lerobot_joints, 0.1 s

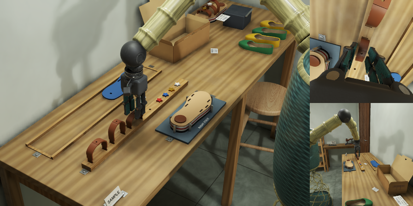R joints 125 19 45 105 -60 -55 -20, 707 -22 78, 0 0 -100, 99 -13 0, 34. Torso joints 558. Base. Camera 41 1175 1080, 36 -73 -58, -90 -44 0
{"j1.pos": 125.0, "j2.pos": 19.0, "j3.pos": 44.7, "j4.pos": 105.1, "j5.pos": -60.1, "j6.pos": -54.7, "j7.pos": -19.8, "grip.pos": 30, "t1.pos": 557.8, "forward.pos": 0.0, "left.pos": 0.0, "turn_left.pos": 0.0}

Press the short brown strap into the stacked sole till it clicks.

{"j1.pos": 124.8, "j2.pos": 18.9, "j3.pos": 44.5, "j4.pos": 105.1, "j5.pos": -60.4, "j6.pos": -54.2, "j7.pos": -19.7, "grip.pos": 30, "t1.pos": 557.8, "forward.pos": 0.0, "left.pos": 0.0, "turn_left.pos": 0.0}
